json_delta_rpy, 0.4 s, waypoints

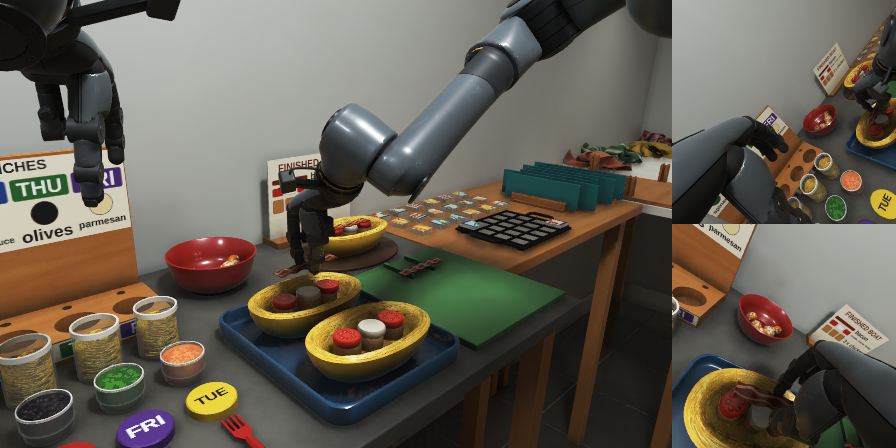R 524 40 110, 2 -1 -100, 95 -32 3, 6, tips 16 29 123, 25 60 125, 6 44 66, -13 41 59. L 481 336 299, 16 -8 -98, -86 47 -17, 75, tips 17 -1 124, 28 -93 125, 6 -92 125, -13 -40 66. Base. Camera 16 506 392, 66 -68 -31, -72 -70 1

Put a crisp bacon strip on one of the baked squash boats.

{"right": {"position": {"x": 0.1, "y": -1.5, "z": -15.6}, "rotation": {"roll": 0.4, "pitch": 0.5, "yaw": 0.5}, "grip": 0.00, "thumb": {"thumb_x": 1.3, "thumb_y": 6.1, "thumb_z": -1.4}, "index": {"index_x": -0.9, "index_y": -4.9, "index_z": -1.6}, "middle": {"middle_x": 0.0, "middle_y": 0.0, "middle_z": -0.1}, "ring": {"ring_x": 0.1, "ring_y": 0.0, "ring_z": -0.1}}, "left": {"position": {"x": 0.5, "y": -0.4, "z": 0.1}, "rotation": {"roll": -0.1, "pitch": 0.3, "yaw": -0.6}, "thumb": {"thumb_x": 0.1, "thumb_y": 0.2, "thumb_z": 0.1}, "index": {"index_x": 0.3, "index_y": 0.0, "index_z": 0.0}, "middle": {"middle_x": 0.0, "middle_y": 0.1, "middle_z": 0.0}, "ring": {"ring_x": 0.0, "ring_y": 0.0, "ring_z": 0.1}}}
